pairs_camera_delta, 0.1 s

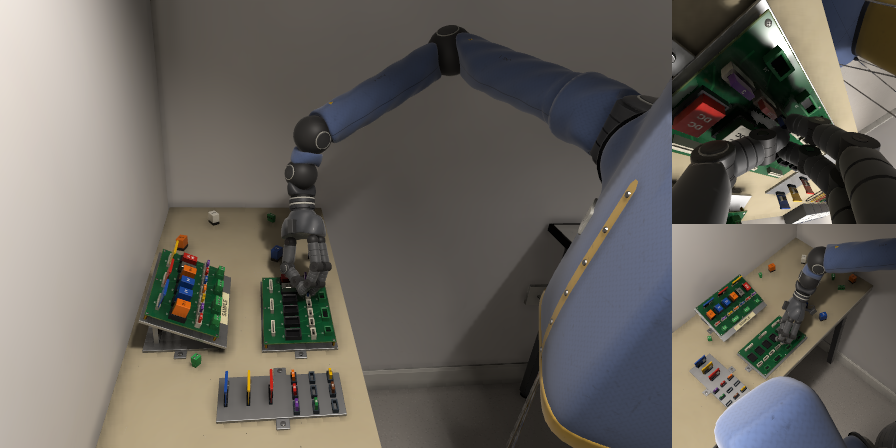R -72 144 1198, 4 99 -11, 85 -9 -52, 0, tips 0 -6 175, 15 10 178, -15 4 175. Base. Camera 748, 7 -88 -47

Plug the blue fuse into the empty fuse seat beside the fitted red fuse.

position x=-2 y=+6 z=+5 rotation rx=+0.4 ry=+1.4 rz=-2.5 grip=+1 thumb thumb_x=+0 thumb_y=+17 thumb_z=-9 index index_x=+0 index_y=-21 index_z=-9 middle middle_x=+0 middle_y=-11 middle_z=-5 | base forward=+0 left=+0 turn_left=+0.0
